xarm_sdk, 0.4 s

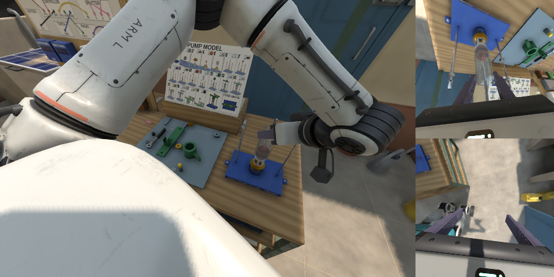R 337 -381 367, 0 0 -100, 0 -100 0, 128. L 510 154 226, 43 56 -71, -79 61 1, 52. Base. Head 45 46. Camera 127 57 551, 50 49 -71, 70 -71 0
right.set_servo_cartesian([336.9, -381.2, 367.3, -180.0, 0.0, 0.0])
right.set_gripper_position(850)
left.set_servo_cartesian([509.6, 153.9, 226.1, 179.3, 45.0, -128.1])
left.set_gripper_position(342)
base.move(0.0, 0.0, 0.0)
head.move(44.7, 45.5)

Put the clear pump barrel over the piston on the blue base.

right.set_servo_cartesian([337.1, -381.2, 367.5, -180.0, 0.0, 0.0])
left.set_servo_cartesian([508.6, 153.4, 174.2, 179.3, 44.9, -128.2])
left.set_gripper_position(275)
base.move(-0.2, 0.0, 0.0)
